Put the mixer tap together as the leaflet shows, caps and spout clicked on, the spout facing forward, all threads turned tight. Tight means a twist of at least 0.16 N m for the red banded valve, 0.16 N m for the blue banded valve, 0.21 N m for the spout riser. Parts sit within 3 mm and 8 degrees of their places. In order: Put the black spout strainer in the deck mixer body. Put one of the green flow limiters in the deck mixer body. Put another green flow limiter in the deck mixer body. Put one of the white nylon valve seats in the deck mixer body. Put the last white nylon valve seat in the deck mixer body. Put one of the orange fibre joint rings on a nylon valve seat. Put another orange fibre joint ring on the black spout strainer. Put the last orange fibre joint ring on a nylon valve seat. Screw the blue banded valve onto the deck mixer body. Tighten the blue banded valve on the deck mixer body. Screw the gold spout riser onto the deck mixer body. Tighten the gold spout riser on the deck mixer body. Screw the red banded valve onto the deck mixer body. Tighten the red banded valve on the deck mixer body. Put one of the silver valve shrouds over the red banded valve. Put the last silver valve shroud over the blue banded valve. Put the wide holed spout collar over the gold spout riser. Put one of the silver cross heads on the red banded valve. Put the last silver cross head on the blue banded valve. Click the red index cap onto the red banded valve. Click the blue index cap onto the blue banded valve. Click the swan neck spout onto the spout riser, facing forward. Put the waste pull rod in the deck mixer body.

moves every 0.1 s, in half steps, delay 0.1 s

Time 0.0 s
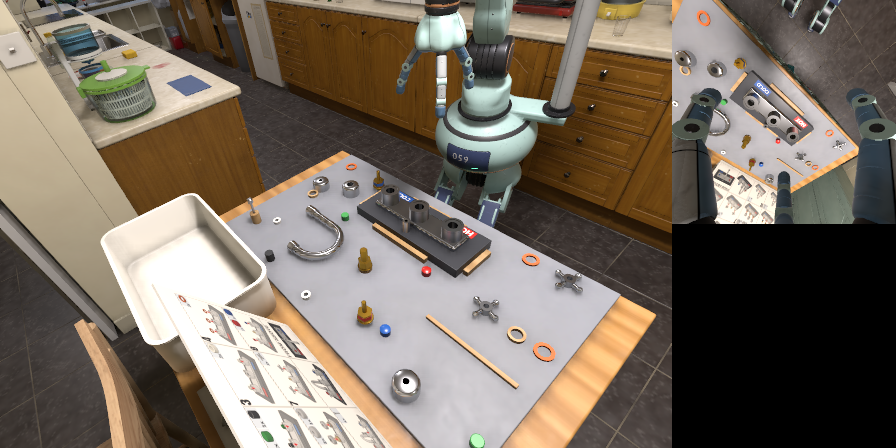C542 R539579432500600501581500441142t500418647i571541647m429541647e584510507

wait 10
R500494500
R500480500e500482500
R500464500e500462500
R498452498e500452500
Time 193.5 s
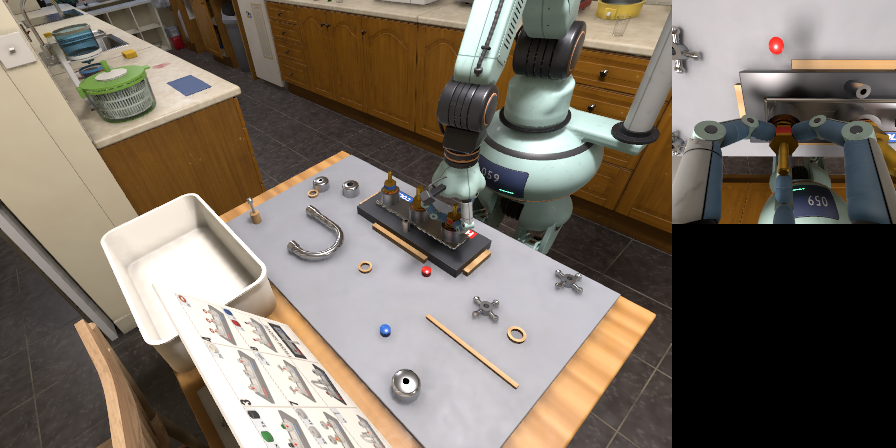C542 R542630389500600500517500599020t500482632i515509632m485509632e576498430

R500500500500566500500i482488484
hold
hold
hold
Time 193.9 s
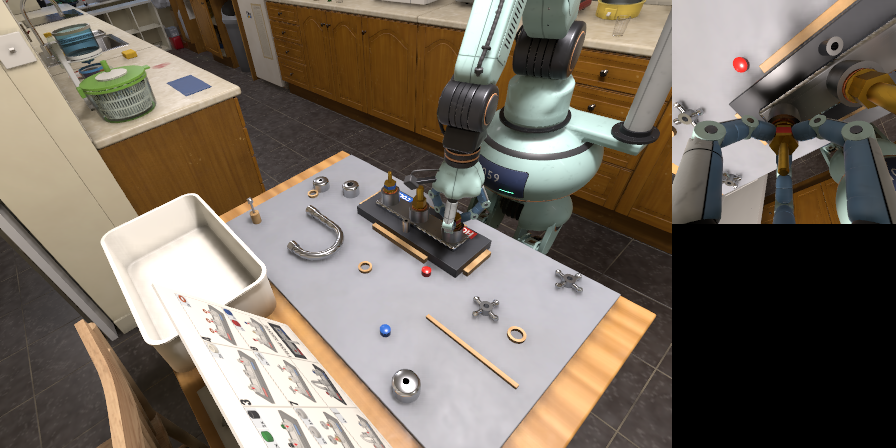C542 R542630389500600500544500590020t500482632i515509632m485509632e576498430

Rt500507496i490493493m510494493
R500498500500496500500t500500501i499500500m501500500
R500498500500494500500t500498500i502501500m498501500
R500500500500494500500t500496500i504502500m497502500
R500500500502492500500t500496499m497502499
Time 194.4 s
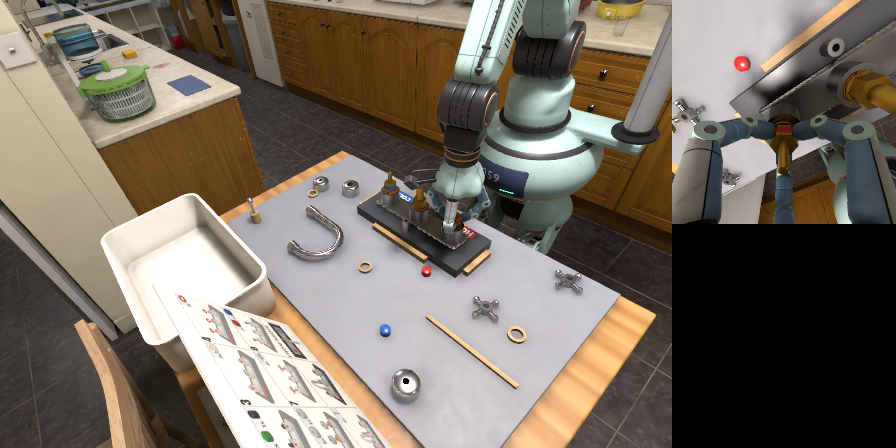C542 R542629389500600500541500591023t500480633i517510633m483510632e576498430

R500500500502484500500
R500500500500446500500i502501500m498501500
R500500500500408500500t500499500m499501501
R500500500500392500500t500499501
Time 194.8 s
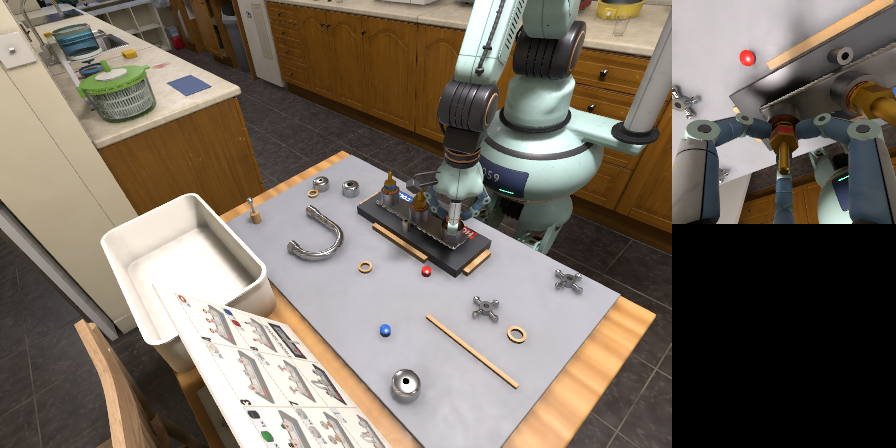C542 R542629389500600500512500599030t500477632i520511632m480512632e576498430

R500500500500390500500m499500501
R500500500500388500500
R500500500500388500500
R500500500500388500500
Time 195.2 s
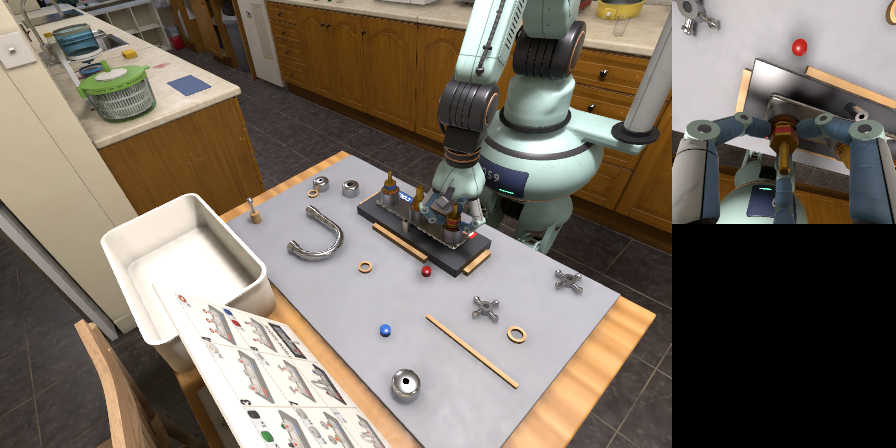C542 R542629389500600500433499574032t500476633i520512632m479512633e576498430

R500500500500390500500
R500500500500388500500
R500500500500388500500
R500500500500388500500
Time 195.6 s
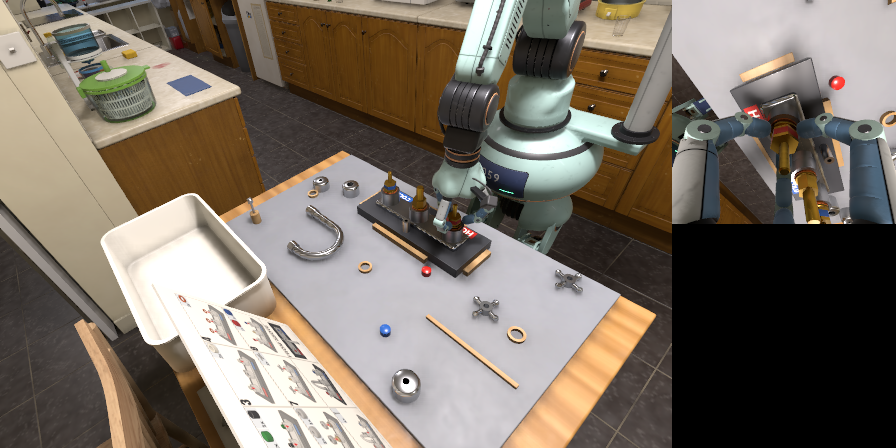C542 R542629389500600500400500498032t500476633i520512632m479512633e576498430

R500500500500390500500
R500500500500388500500
R500500500502386500500
R500500500502388500500
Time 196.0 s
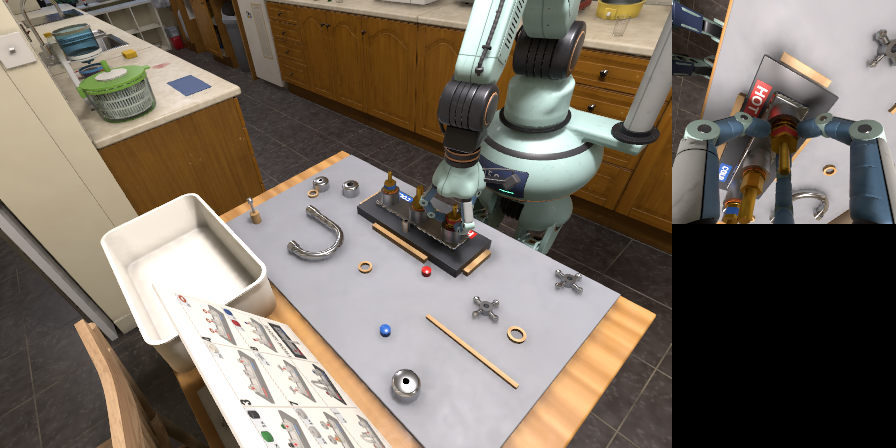C542 R542629389500600500436500423032t500476633i520512632m479512633e576498430

R500500500500388500500
R500500500500388500500
R500500500500388500500
R500500500500390500500
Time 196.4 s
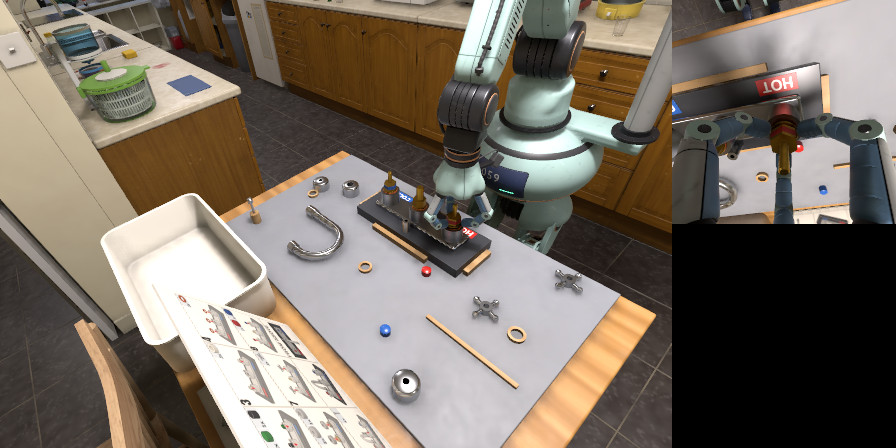C542 R542629389500600500527500404032t500476633i520512632m479512633e576498430

R500500500500388502500
R500500500500388502500
R500500500500388500500
R500500500500388500500
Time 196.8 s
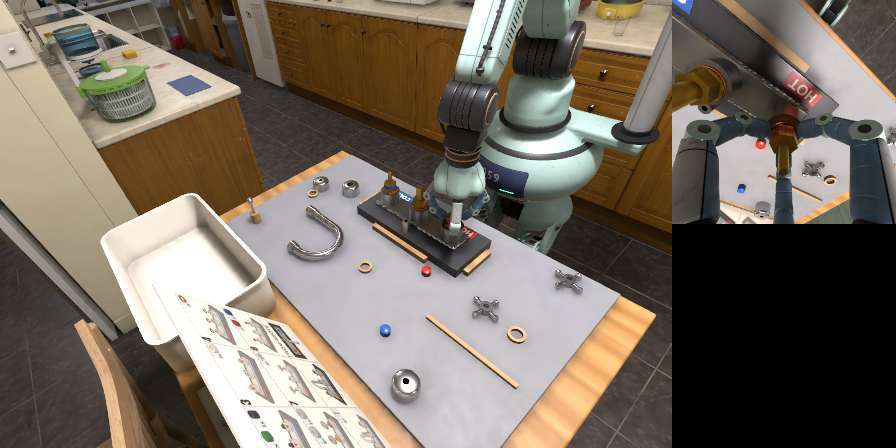C542 R542629389500600500585500448032t500476633i520512632m479512633e576498430

R500500500500396500500
R500500500502436500500
hold
R500500500500496500500
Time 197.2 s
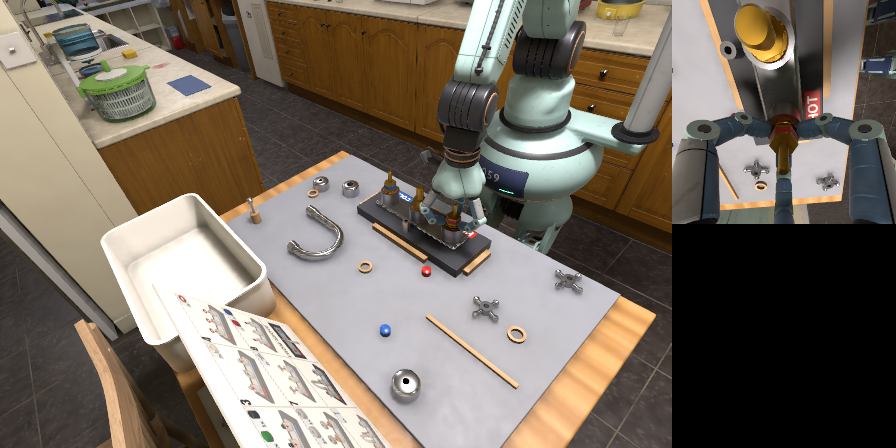C542 R542629389500600501600500506032t500476633i520512632m479512633e576498430

hold
R500500500
Rt500506500i496498500m505498500
hold
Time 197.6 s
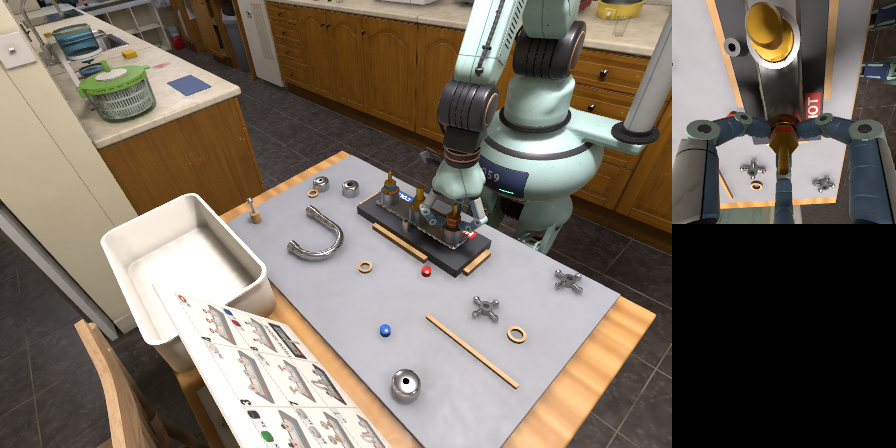C542 R542629389500600500600500507029t500477633i520511633m480511633e576498430

Ri496497500m505498500
Rt500499500i496497500m504497500
Rt500501498i497498498m504497497
Rt500508494i489494492m512493491
Rt500514491i483491486m517490486
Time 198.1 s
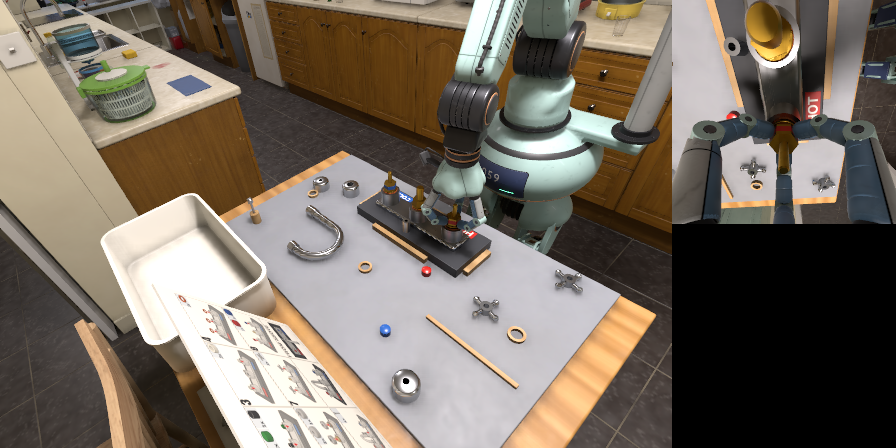C542 R542629389500600500600500507022t500480632i516509633m484509633e576498430

Rt500510494i487493490m513492490
R500498500500508500500
R500498500500550500500m513492491
R500498500500592500500
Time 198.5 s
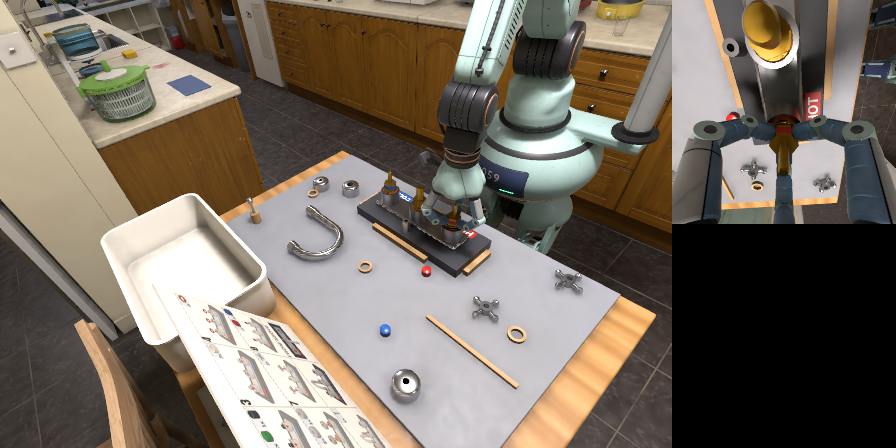C542 R542630389500600500599500490020t500482631i516509632m485509632e576498430

R500498500500608500500t500510494i486492490m514492490
R500498500500614500500t500511493i484491488m516490488
R500498500500616500500t500513492i482490486m517489486
R500498500500614500500t500514491i482489485m518489485
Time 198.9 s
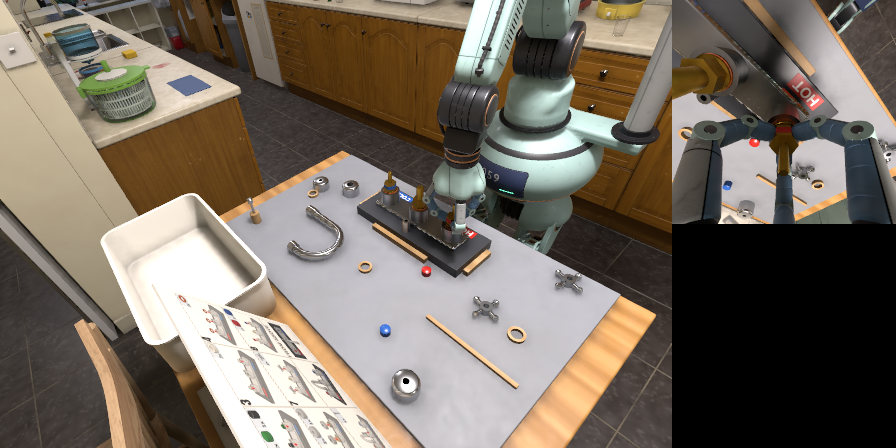C542 R542630389500600500567500425020t500482632i515509632m485509632e576498430

R500498500500614500500
R500498500498614500500
R500498500498612500500
R500498500500614500500
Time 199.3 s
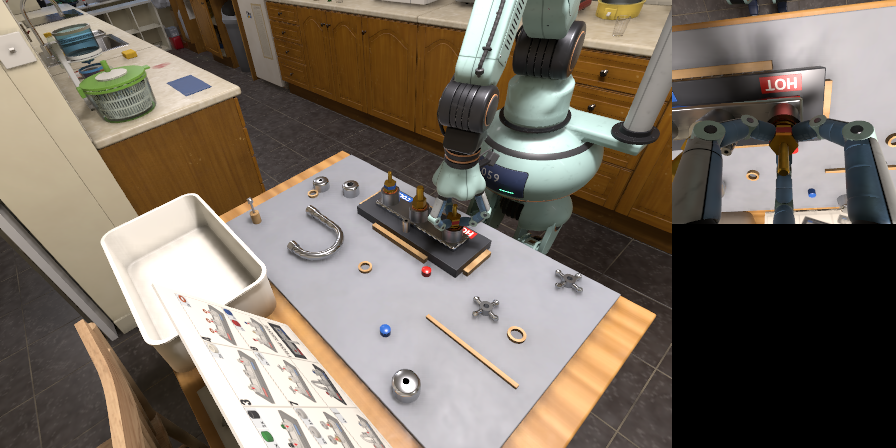C542 R542630389500600500475500403020t500482631i515509632m485509632e576498430

R500498500500614500500
R502498500498614500500
R502498500498614500500
R500498500500614500500
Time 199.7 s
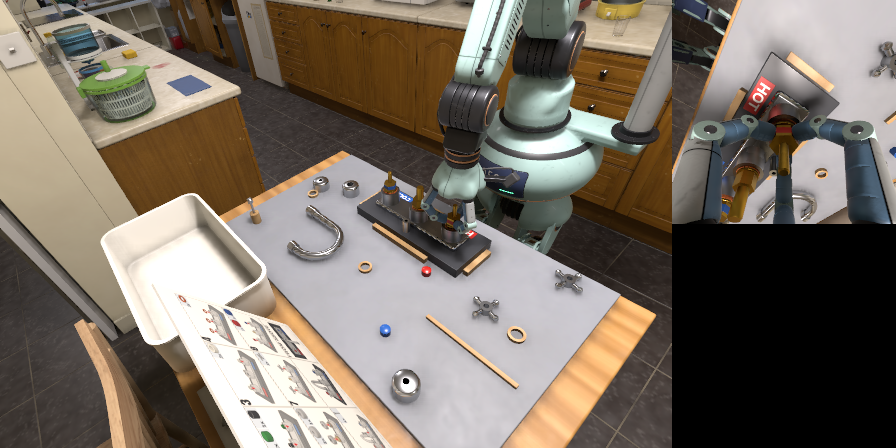C542 R542630389500600500415500447020t500482631i515509632m485509632e576498430

R500498500500614500500
R500498500500614500500
R500498500500612500500
R500498500498612500500
